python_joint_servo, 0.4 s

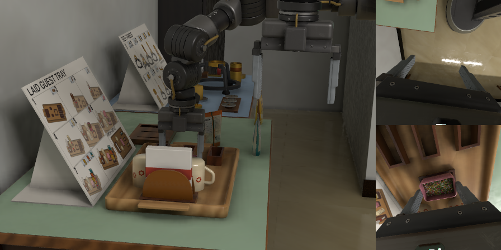R joints 89 8 -115 68 -67 8 65, 595 -120 56, 0 0 -100, -100 4 0, 82. L joints 142 50 -122 140 -72 28 -104, 361 321 324, 0 0 -100, -99 15 0, 110. Torso joints 744. Base. Camera 439 1334 546, 9 -96 -27, -99 -10 2
right.servo_j([1.552, 0.133, -2.000, 1.190, -1.162, 0.137, 1.129])
right.gripper.move(0.082)
left.servo_j([2.485, 0.865, -2.132, 2.440, -1.262, 0.495, -1.807])
left.gripper.move(0.110)
torso.move(0.744)
base.move(0.000, 0.000, 0.000)

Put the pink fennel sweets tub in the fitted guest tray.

right.servo_j([1.629, 0.312, -1.964, 1.373, -1.215, 0.125, 1.125])
right.gripper.move(0.080)
left.servo_j([2.481, 0.865, -2.133, 2.441, -1.260, 0.490, -1.805])
